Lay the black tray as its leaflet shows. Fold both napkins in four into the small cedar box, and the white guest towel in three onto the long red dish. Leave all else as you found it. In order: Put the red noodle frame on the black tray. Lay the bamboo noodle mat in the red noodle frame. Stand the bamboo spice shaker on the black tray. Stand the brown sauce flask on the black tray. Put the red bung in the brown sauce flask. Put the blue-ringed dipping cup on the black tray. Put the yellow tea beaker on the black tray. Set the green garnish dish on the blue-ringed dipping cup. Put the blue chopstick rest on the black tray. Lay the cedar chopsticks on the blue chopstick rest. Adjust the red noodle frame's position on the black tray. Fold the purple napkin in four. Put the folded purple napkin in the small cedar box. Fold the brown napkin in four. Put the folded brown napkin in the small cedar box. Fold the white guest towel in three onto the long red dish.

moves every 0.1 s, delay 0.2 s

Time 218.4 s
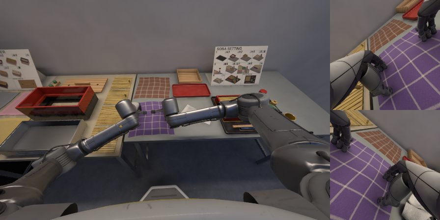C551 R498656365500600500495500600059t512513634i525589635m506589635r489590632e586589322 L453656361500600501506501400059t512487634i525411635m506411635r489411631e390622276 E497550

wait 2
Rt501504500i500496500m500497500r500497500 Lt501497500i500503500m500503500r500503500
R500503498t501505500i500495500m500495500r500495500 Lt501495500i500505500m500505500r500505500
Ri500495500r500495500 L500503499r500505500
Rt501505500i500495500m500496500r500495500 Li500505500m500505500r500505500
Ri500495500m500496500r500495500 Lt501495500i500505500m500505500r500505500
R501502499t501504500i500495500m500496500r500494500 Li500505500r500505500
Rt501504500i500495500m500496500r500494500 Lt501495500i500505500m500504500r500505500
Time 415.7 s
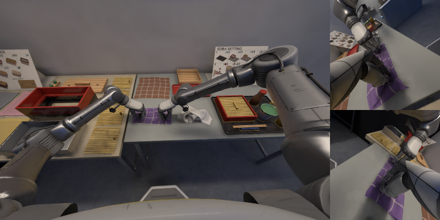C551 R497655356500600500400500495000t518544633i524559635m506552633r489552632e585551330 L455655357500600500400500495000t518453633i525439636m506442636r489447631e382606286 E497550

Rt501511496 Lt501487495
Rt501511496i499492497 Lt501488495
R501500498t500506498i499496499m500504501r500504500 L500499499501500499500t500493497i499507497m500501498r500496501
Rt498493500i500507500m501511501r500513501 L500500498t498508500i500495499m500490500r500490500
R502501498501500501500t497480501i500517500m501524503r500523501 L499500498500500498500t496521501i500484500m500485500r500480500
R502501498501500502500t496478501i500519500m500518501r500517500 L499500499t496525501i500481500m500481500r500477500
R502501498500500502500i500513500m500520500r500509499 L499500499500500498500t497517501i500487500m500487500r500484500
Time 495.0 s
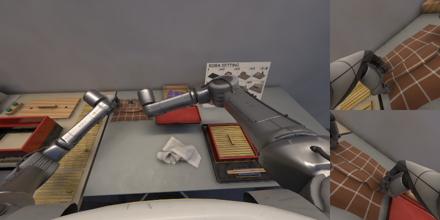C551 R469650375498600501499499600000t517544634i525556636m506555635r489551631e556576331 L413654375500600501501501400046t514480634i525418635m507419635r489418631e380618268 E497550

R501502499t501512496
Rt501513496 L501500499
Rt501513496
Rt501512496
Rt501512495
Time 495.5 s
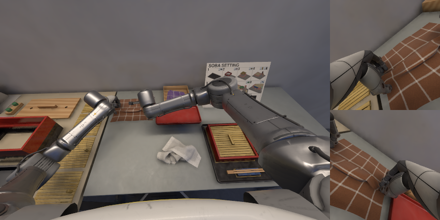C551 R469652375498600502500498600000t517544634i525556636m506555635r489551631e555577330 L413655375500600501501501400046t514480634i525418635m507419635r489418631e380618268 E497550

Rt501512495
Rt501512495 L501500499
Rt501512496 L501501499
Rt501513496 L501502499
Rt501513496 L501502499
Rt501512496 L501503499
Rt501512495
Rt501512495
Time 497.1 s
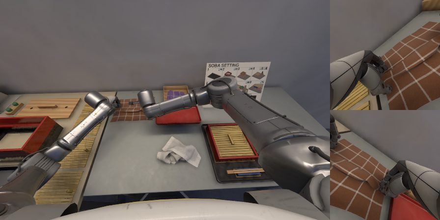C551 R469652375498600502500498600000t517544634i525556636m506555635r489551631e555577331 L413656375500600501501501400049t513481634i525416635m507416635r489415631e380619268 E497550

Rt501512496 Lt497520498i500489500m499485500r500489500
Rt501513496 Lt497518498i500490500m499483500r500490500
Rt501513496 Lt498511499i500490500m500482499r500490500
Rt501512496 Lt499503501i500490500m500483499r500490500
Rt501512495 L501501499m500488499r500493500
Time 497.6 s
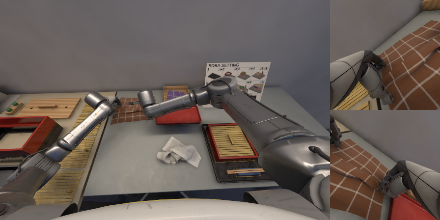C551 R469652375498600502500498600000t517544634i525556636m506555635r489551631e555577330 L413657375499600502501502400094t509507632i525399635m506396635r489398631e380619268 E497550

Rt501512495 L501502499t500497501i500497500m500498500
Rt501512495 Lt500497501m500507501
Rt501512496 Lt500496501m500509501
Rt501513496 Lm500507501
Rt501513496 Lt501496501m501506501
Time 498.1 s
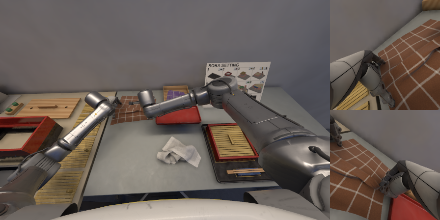C551 R469652375498600502500498600000t517543634i525556636m506555635r489551631e555577330 L413657375500600501501501400104t509512632i525388635m506382634r489388632e380619268 E497550

Rt501512496 Lt501495502
Rt501512495 Lm500505502
Rt501512495
Rt501512495 Lt501495501i500499500m500504501
Rt501512496
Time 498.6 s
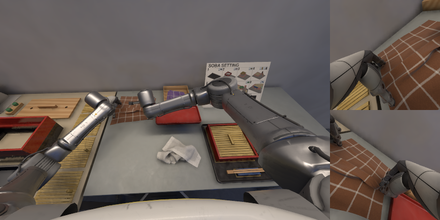C551 R469652375498600502500498600000t517544634i525556636m506555635r489551631e555577331 L413657376499600502501502400104t509510633i525389635m507388635r489388632e380619268 E497550

Rt501513496
Rt501513496 L501502498
Rt501512496
Rt501512495
Rt501512495
Rt501512495 Lt501496501
Rt501512496 L501503499
Rt501513496
Rt501513496 Lt500497500
Rt501512496 L501502498
Rt501512495
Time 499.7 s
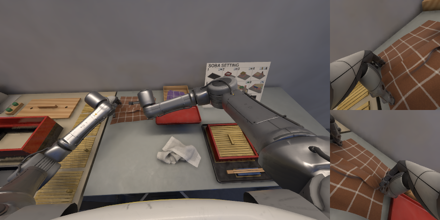C551 R469652375498600502500498600000t517544634i525556636m506555635r489551631e555577331 L413657376499600502501502400103t509508633i525388635m507389635r489388632e380619268 E497550

Rt501512495 Lm499501500
Rt501512495 Lm499501501
Rt501512496
Rt501513496
Rt501513496
Rt501512496 Lm500501500
Rt501512495
Rt501512495
Rt501512495
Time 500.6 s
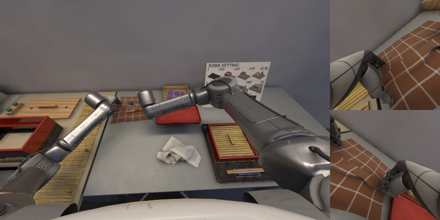C551 R469652375498600502500498600000t517544634i525556636m506555635r489551631e555577331 L413657375499600502501502400102t509506633i525388635m506389635r489388632e380619268 E497550

Rt501512496
Rt501513496 L501498499500500500500
Rt501513496 L501497499
Rt501512496 L501495499500500499500t500501501
Rt501512495 L501492499t499503500m500499500
Rt501512495 L501492499
Rt501512495 L501495499500501500500t500502500
Rt501512496
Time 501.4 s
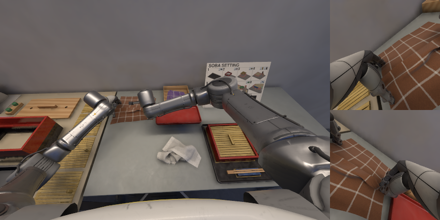C551 R469652375498600502500498600000t517544634i525556636m506555635r489551631e555577330 L413655375500600502501502400102t509507634i525388635m506389636r489388632e380618267 E497550

Rt501513496
Rt501513496
Rt501512496 L501498499t500498500i500503500m500502499r500502500
Rt501512495 Lt501495500i500507500m500505499r500505500
Rt501512495 L501497500t501492501i500509500m500508500r500508500
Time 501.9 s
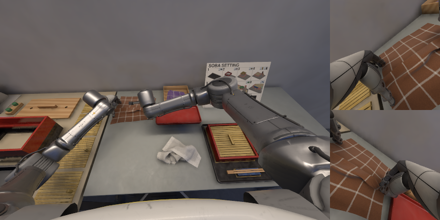C551 R469652375498600502500498600000t517544634i525556636m506555635r489551631e555577330 L413654375500600502500502400104t509509633i525389635m506389636r489388632e380618268 E497550

Rt501512495 Lt501491501i500509500m500509501r500510500
Rt501512496 L500497500i500509500m500510500r500510500
Rt501513496 L500496499i500510500m500511500r500510500
Rt501513496 L501496499t501497498i500510500m500511500r500510500
Rt501512496 L501496500500499500500t501494499i500510500m500511500r500511500
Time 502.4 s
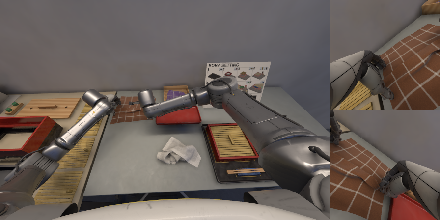C551 R469652375498600502500498600000t517543634i525556636m506555635r489551631e555577330 L413653375501600502500502400079t511498635i525404635m506402635r489402631e379618268 E497550

Rt501512495 L501496500t501491500i500510500m500510500r500511500
Rt501512495 L501496500t502491500i500511500m500510500r500511500
Rt501512495 L501496500t502490500i500511500m500510500r500510500
Rt501512496 L500496500t502489500i500511500m500511500r500510500
Rt501513496 L500496500t502489500i500505500m500505500r500506500
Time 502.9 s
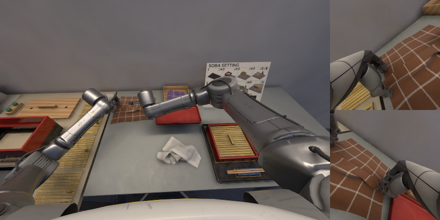C551 R469652375498600502500498600000t517544634i525556636m506555635r489551631e555577330 L413652376501600502501502400051t512488634i525421635m506420635r489420632e379617269 E497550

Rt501513496 L501495500t502489500i500504500m500505500r500505500
Rt501512496 Lt502490500
Rt501512495 L501496499t500496499i500505499m500503499
Rt501512495 L501496499t500501500i500501500m500501500
Rt501512495 L501496500t500500501i500499500
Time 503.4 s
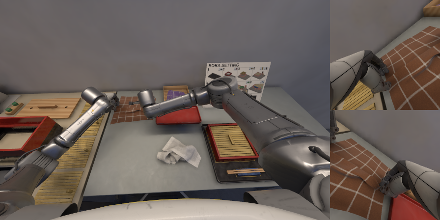C551 R469652375498600502500498600000t517544634i525556636m506555635r489551631e555577330 L413650376501600502501502400025t515471634i525430635m506430635r489429632e379617269 E497550

Rt501512496 L501497501t500495499i500502499m500501499
Rt501513496 L500498501t502479495i499511497m500506498
Rt501513496 L501500501t500499500i500499500m500499500
Rt501512496 L501500501i500494502
Rt501512495 L501500501t498509503i501493502
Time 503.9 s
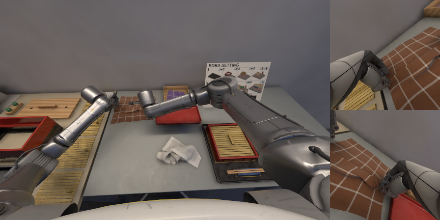C551 R469652375498600502500498600000t517544634i525556636m506555635r489551631e555577330 L413649377501600502501502400008t517460632i524438633m506434634r489430632e379616270 E497550

Rt501512495
Rt501512495 L501500499
Rt501512496
Rt501513496
Rt501513496
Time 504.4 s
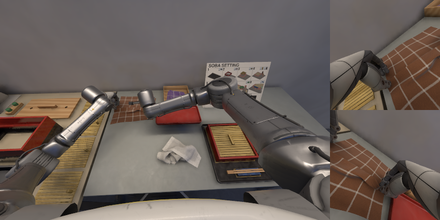C551 R469652375498600502500498600000t517543634i525556636m506555635r489551631e555577330 L413650377501600502501502400023t515469635i525430636m506430635r489430632e379616270 E497550

Rt501512496
Rt501512495
Rt501512495 L501500499
Rt501512495 L501503499500499501500
Rt501512496 L502506499
Rt501513496 L502507499500498501500
Rt501513496 L502507499
Rt501512496 L503507499501499500500
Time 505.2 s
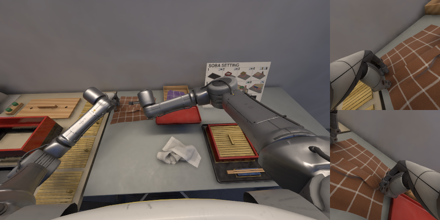C551 R469652375498600502500498600000t517543634i525556636m506555635r489551631e555577330 L413652377500600501502501400023t515469635i525430636m506430635r489430632e380617270 E497550

Rt501512495 L502505499501499500500
Rt501512495 L501503499
Rt501512495 L501501499
Rt501512496
Rt501513496
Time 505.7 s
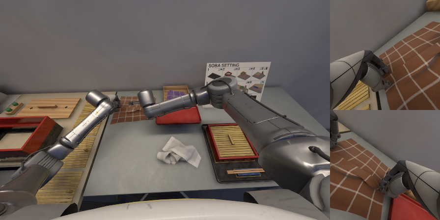C551 R469652375498600502500498600000t517544634i525556636m506555635r489551631e555577330 L413655377500600502504502400023t515469635i525430636m506430635r489430632e382619270 E497550

Rt501513496 L501498499
Rt501512496
Rt501512495 L501500499
Rt501512495 L501501499
Rt501512495 L501501499
Rt501512496 L501501499
Rt501513496
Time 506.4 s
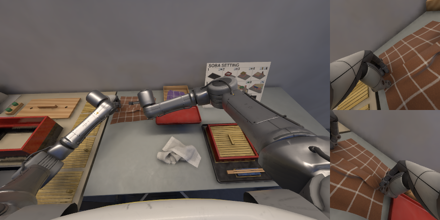C551 R469652375498600502500498600000t517543634i525556636m506555635r489551631e555577330 L413656377500600502504502400023t515469635i525430636m506430635r489430632e382619269 E497550

Rt501513496 Lt500500499
Rt501512496
Rt501512495
Rt501512495 Lt500499500i500502500m500501500r500502500
Rt501512495 Lt501496501i500505500m500504501r500506500
Rt501512496 Li500506500
Rt501513496 Lt501495500m500505500r500504500
Rt501513496 Lm500502499r500503500
Rt501512496 Lt501488497i499506498m500504499r500506500
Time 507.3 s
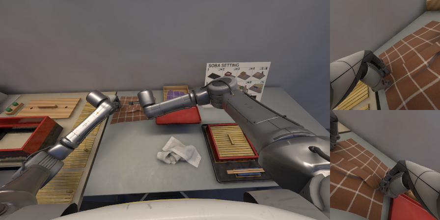C551 R469652375498600502500498600000t517543634i525556636m506555635r489551631e555577331 L413656378500600502504502400017t516468635i525435636m506433636r489435632e382619270 E497550

Rt501512495 Lt502482494i498510497m500505498
Rt501512495 Lt502481493i498510496m500505498
Rt501512495 Lt501487495m500504498r500502500
Rt501512496 Lt500489496m500503499
Rt501513496 L501500499t500490496i499507498
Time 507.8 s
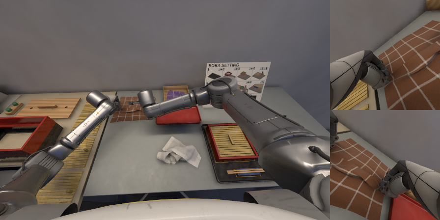C551 R469652375498600502500498600000t517544634i525556636m506555635r489551631e555577330 L413656377500600502504502400000t518456632i524441634m506439634r489441632e382619269 E497550

Rt501513496 Lt500491497i499506498
Rt501512496 L501501499t500493498m500502500r500501500
Rt501512495 Lt500495499i500504499m500501500
Rt501512495 Lt500497500i500503500
Rt501512495 Lt499499500i500502500
Rt501512496 Lt499500500i500501500m500501500r500501500
Rt501513496 Lt499501500r500502500
Rt501513496 L501501499
Rt501512496 Lt499501500i500499500
Rt501512495 Lm500500501
Rt501512495 Lt499502501
Rt501512495
Rt501512496
Rt501513496 Lt499500500i500501500
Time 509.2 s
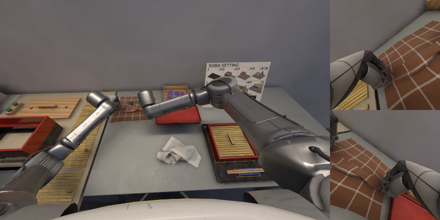C551 R469652375498600502500498600000t517544634i525556636m506555635r489551631e555577330 L413656378500600502504502400001t517458633i524441635m506440635r489445632e382619269 E497550

Rt501513496 Lt500495498i500504499m500501499
Rt501512496 Lt501491497i499506498m500502499
Rt501512495 Lt501490497i499506498
Rt501512495 Lt501490497
Rt501512495 Lt501491497
Rt501512496 Lt501490497m500503499
Rt501513496 Lt501490497
Rt501513496 Lt501490497i499506498
Rt501512496 Lt501490497r500501500
Rt501512495 Lt501490497i499507498
Rt501512495 Lt501490497
R501498500t501512495 L501500499t501490497m500504499
R501496500t501512496 L501498499t501489496r500501500
R501495499500499500500t501513496 L501495498t501489496i498507497
R501494499499499500500t501513496 L501492498499500500500t501489496i498508497m500504498
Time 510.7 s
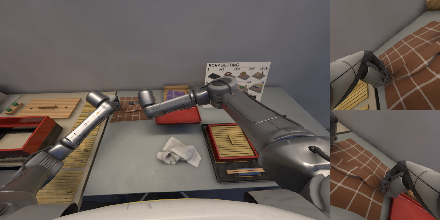C551 R469652375498600502500498600000t517543634i525556636m506555635r489551631e555577330 L413656378500600502504502400000t517457634i525442635m507441635r489446632e382619270 E497550

R501493499t501512496 L501490498499501500500t501489496
R500492500499499500500t501512495 L502489498499501500500t501489496
R500492500t501512495 L502489498t501489496
R501492500t501512495 L501489499499501500500t501489496
R501492499499500500500t501512496 L501490498t501489496
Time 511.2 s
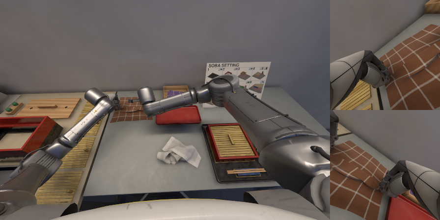C551 R469648375498600500498500600000t517544634i525556636m506555635r489551631e556575331 L414652377500600501503501400000t517457634i525442635m507441635r489447632e381618270 E497550

R501492499t501513496 L502490497499500500500t501489496
R501492500499500500500t501513496 L501490497499500500500t501489496
R501492500t501512496 L501489498498500500500t501489496
R501492499499500500500t501512495 L501489498t501489496
R501492499t501512495 L502490497499500500500t501489496
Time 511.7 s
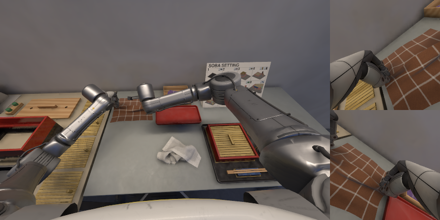C551 R469645376499600499498501600000t517544634i525556636m506555635r489551631e556573331 L414647376500600499502499400000t517457634i525442635m507441635r489447632e380616271 E497550

R501492500499500500500t501512495 L502491497499500500500t501489496
R501493500t501512496 L501492497t501489496
R501495499t501513496 L501493498499500500500t501489496
R501496499t501513496 L501495498t501489496
Rt501512496e498495501 Lt501489496
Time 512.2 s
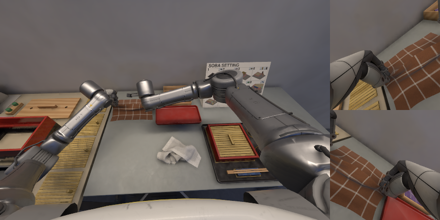C551 R469641376499600497498503600000t517544634i525556636m506555635r489551631e556571332 L414643375500600497503497400000t517457634i525442635m507442635r489447632e379614273 E497550

Rt501512495 Lt501489496
Rt501512495 Lt501489496
Rt501512495 Lt501489496
R501499499499500500500t501512496 Lt501489496
R501498498t501512496 L501497498t501489496
R501495497499499500500t501513496 L501494497499500500500t501489496
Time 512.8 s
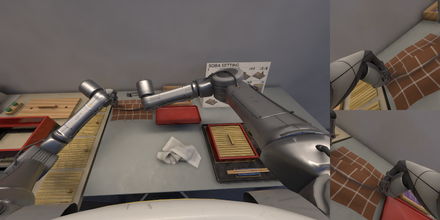C551 R469641376499600497498503600000t517544634i525556636m506555635r489551631e556569332 L414642375500600496503496400000t517457634i525442635m507442635r489447632e379613273 E497550

R502492496498499500500t501512496 L501491496498499500500t501489496
R502490495497499500500t501512495 L502489495498499500500t501489496
R502488495497499500500t501512495 L501488494497499500500t501489496
R502487495497499499500t501512495 L501486493496499500500t501489496
R502487494496499499500t501512496 L501486492496499500500t501489496
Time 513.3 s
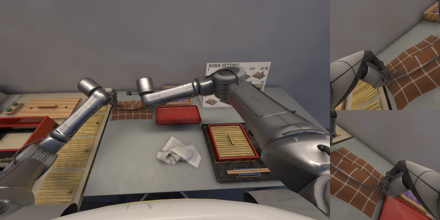C551 R469638374499600494496506600000t517544634i525556636m506555635r489551631e557567333 L414639373500600494503494400000t517457634i525442635m507442635r489447632e378612274 E497550

R501487493496499500500t501513496 L501486492497499500500t501489496
R502488492496499500500t501513496 L501486492497499500500t501489496
R502488492496499499500t501512496 L501487491496500500500t501489496
R502488491496499499500t501512495 L501488490496500500500t501489496
R502489490497500500500t501512495 L501488490496500500500t501489496
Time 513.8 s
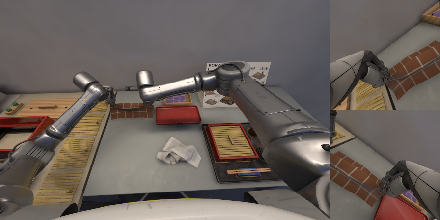C551 R470632371500599487495513599000t517544634i525556636m506555635r489551631e559563333 L414633369501599488506488401000t517457634i525442635m507442635r489447632e377609276 E497550

R502490490497500500500t501512495 L502489489496500500500t501489496
R502491490496500500500t501512496 L501490488497500500500t501489496
R501491489496500500500t501512496 L501490488497500500500t501489496
R501491488497500499500t501512496 L501490488496500500500t501489496
R502490489497500499500t501512496e499492501 L501490488496500500500t501489496
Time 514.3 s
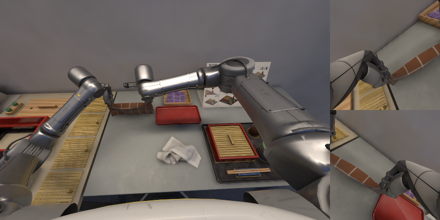C551 R470627366500598480494520598000t517544634i525556636m506555635r489551631e560560334 L414627364501598481505481402000t517457634i525442635m507442635r489447632e375607277 E497550

R502491489497500500500t501512496e499493501 L501490488496500500500t501489496
R502491490497500500500t501512496e500495500 L502490489497500500500t501489496e495491502
R502492491497500500500t501512496e500496500 L502490490497500500500t501489496e492488502
R502494492497500500500t501512496 L501493492t501489496e492488502
R501495494t501512496 L501495494498500500500t501489496e493489501
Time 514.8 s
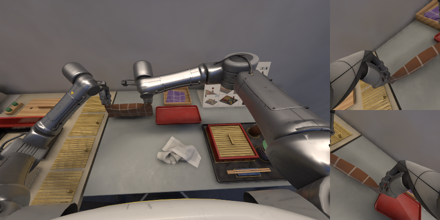C551 R470622360501597475494525597000t517544634i525556636m506555635r489551631e561556334 L415622357501597475506475403000t517457634i525442635m507442635r489447632e373604277 E497550

Rt501512495 L501497496t501489496e496493501
Rt501512495 Lt501489496
Rt501512495 Lt501489496
Rt501512496 L501498499t501489496
Rt501512496 Lt501489496
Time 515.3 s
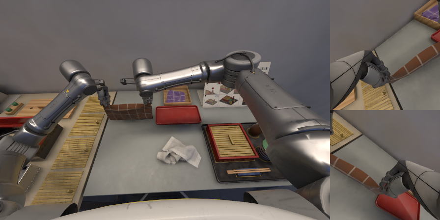C551 R471620358501596472495528596000t517544634i525556636m506555635r489551631e561555334 L415620355501596473505473404000t517457634i525442635m507442635r489447632e369599277 E497550

Rt501512496 Lt501489496
Rt501512496 Lt501489496
Rt501512496 Lt501489496
Rt501512496 Lt501489496
Rt501512496 Lt501489496
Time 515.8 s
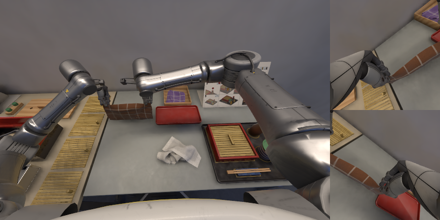C551 R471620358501596472495528596000t517544634i525556636m506555635r489551631e561555334 L415620355501596473506473404000t517457634i525442635m507442635r489447632e369599277 E497550

Rt501512496 Lt501489496
R501498497499500500500t501512496 L501497497t501489496
R502496494t501512495 L501496494499500500500t501489496e496492501
R502493491499500500500t501512495 L502493491498500500500t501489496e490484500
R502491488498500500500t501512496 L502491489497500500500t501489496e487479500
R502490486497500499500t501512496 L502490487497500500500t501489496e487477500
R502489485496500499500t501512496 L501489485497500499500t501489496e486476497
R501490483496499500500t501512496 L501489483496500499500t501489496e487476497
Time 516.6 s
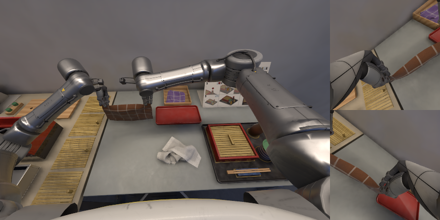C551 R471618355501595470495530595000t517544634i525556636m506555635r489551631e562554334 L415618352501595470506470405000t517457634i525442635m507442635r489447632e365593276 E497550

R502493482496499500500t501512496 L502492481496500500500t501489496e490483496
R503496481496500499500t501512496 L502495481496500500500t501489496e494491496
R502498481495500499500t501512496 L502497481495500499500t501489496e494489496
R501499481495500500500t501512495 L502499481495500499500t501489496e491484494
R502499481496500500500t501512495 L502499481496500500500t501489496e492486494
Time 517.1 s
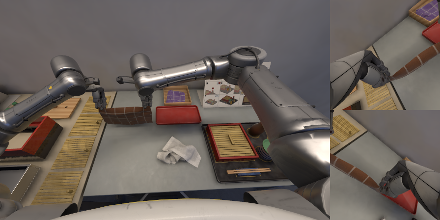C551 R472614345502593464494537593000t517544634i525556636m506555635r489551631e562551334 L415614342502593464505464407000t517457634i525442635m507442635r489447632e359583273 E497550

R502503485496500500500t501512496 L501503486496500500500t501489496
R502509491497500500500t501512496 L501508492496500500500t501489496
R501512501498500500500t501512496 L501512501t501489496
R501513509t501512496 L501513508t501489496
R500511513t501512496 L500511512t501489496
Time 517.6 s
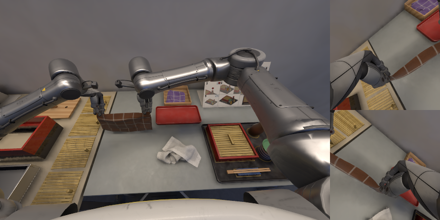C551 R472616337502590457495543590000t517544634i525556636m506555635r489551631e563553335 L416616335502590457505457410000t517457634i525442635m507442635r489447632e355579270 E497550

R500510514t501512496 L500509514t501489496
R500509515t501512495 L500509515t501489496
R501509515t501512495 L501509515t501489496
R501509515t501512496 L501508515t501489496
R500509515t501512496 L500508515t501489496
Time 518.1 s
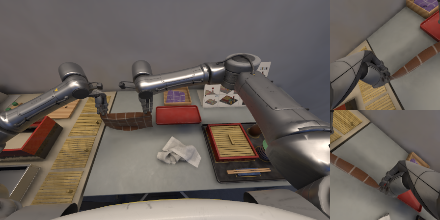C551 R471622344503590456494544589000t517544634i525556636m506555635r489551631e561557334 L415622341502590456505456411000t517457634i525442635m507442635r489447632e359582274 E497550

R500508515t501512496 L500508515t501489496
R500508515t501512496 L500508516t501489496
R500508515t501512496 L501508516t501489496
R500508516t501512496 L500508515t501489496
R501508516t501512495 L500508515t501489496
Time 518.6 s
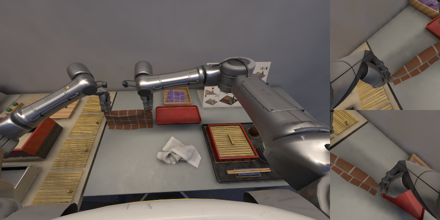C551 R471627353503590456495544589000t517544634i525556636m506555635r489551631e559560334 L415627350502590456505456411000t517457634i525442635m507442635r489447632e363585279 E497550

R501508515t501512495 L500508516t501489496
R500508515t501512496 L500508515t501489496
R500509515t501512496e489503500 L501509515t501489496
R500510515t501512496 L500509515t501489496
R500510514t501512496 L500509514t501489496
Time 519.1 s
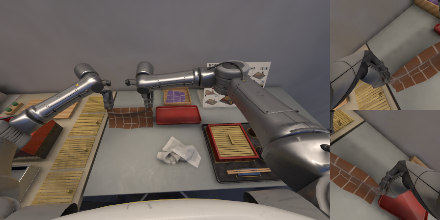C551 R470632362503590456494545589000t517544634i525556636m506555635r489551631e556563333 L414633359502590456505455411000t517457634i525442635m507442635r489447632e367587284 E497550

R500510514t501512496 L500510513t501489496
R501510514t501512496 L500511513t501489496
R501510513t501512496 L501510513t501489496
R500509511t501512495 L501508512t501489496
R500507509t501512495 L501506509t501489496
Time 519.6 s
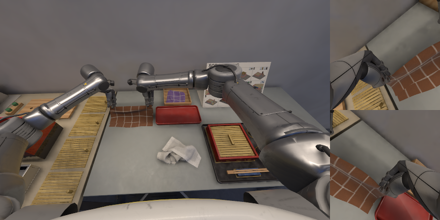C551 R470639371503590456494545589000t517544634i525556636m506555635r489551631e551566333 L414639368502590455505455411000t517457634i525442635m507442635r489447632e372589288 E497550

R501505506t501512496 L500504506t501489496
R502502503t501512496 L500502503t501489496
Rt501512496 Lt501489496
R501499499t501512496 Lt501489496
Rt501512496 Lt501489496
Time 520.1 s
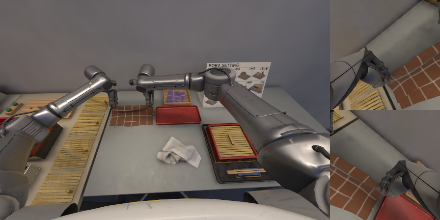C551 R470643376503590456494544589000t517544634i525556636m506555635r489551631e548568332 L413643373502590456505456410000t517457634i525442635m507442635r489447632e376590291 E497550

Rt501512496 Lt501489496
Rt501512495 Lt501489496
R501500500t501512495 L501500500t501489496
R501501501t501512496 L501501501t501489496
R501503502t501512496 L501503502t501489496
R501505502t501512496 L501505503t501489496
